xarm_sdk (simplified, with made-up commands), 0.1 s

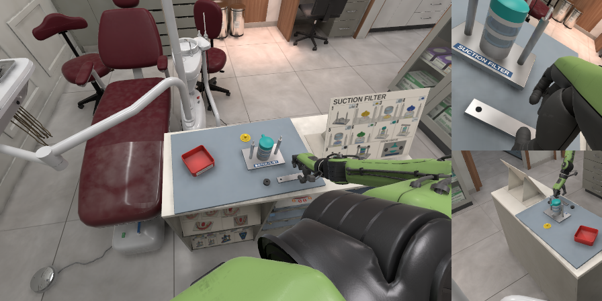R 306 -487 52, 6 10 -99, 94 -34 2, 21, tips 17 21 106, 17 72 107, 6 43 74, -10 40 66. Base. Camera 113 -38 755, 50 -30 -81, -52 -86 0
arm.set_servo_cartesian([305.8, -487.4, 52.3, 179.0, -6.6, 70.2])
arm.set_gripper_position(188)
arm.move_thumb(16.9, 21.3, 106.2)
arm.move_index(16.7, 71.7, 107.4)
arm.move_middle(6.2, 43.3, 74.0)
arm.move_ring(-9.9, 40.3, 65.9)
base.move(0.0, 0.0, 0.0)

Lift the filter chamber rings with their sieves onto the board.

arm.set_servo_cartesian([304.6, -488.0, 76.1, 178.2, -6.7, 70.3])
arm.set_gripper_position(180)
arm.move_thumb(17.3, 21.4, 106.5)
arm.move_index(16.6, 71.7, 107.3)
arm.move_middle(6.2, 43.4, 73.4)
arm.move_ring(-9.9, 40.3, 66.0)
base.move(0.0, 0.1, 0.0)
